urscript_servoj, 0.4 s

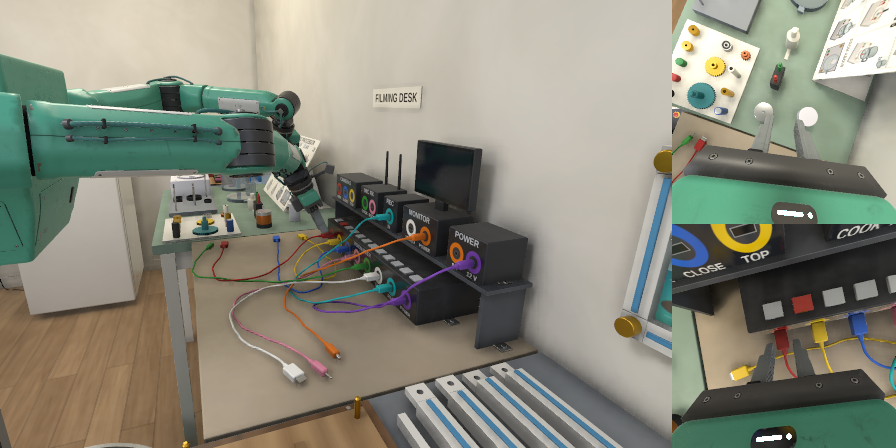R joints 86 -16 -104 51 -110 70 -103, 700 207 65, 43 -1 -90, -4 -100 -1, 27. L joints 104 53 -106 87 -100 103 -48, 633 463 204, -8 41 -91, 98 19 0, 31. Torso joints 621. Camera 360 -805 400, 34 89 -29, 94 -35 1
servoj([1.5066, -0.2828, -1.8080, 0.8916, -1.9200, 1.2211, -1.8045]) # right
rq_move(193) # right
servoj([1.8155, 0.9169, -1.8427, 1.5107, -1.7408, 1.8028, -0.8371]) # left
rq_move(184) # left
set_torso([0.621])

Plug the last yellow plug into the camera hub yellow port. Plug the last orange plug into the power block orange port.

servoj([1.6282, -0.1167, -1.7795, 1.2614, -1.9013, 1.3930, -1.4840]) # right
servoj([1.7853, 0.8851, -1.8415, 1.5141, -1.7394, 1.7872, -0.7939]) # left
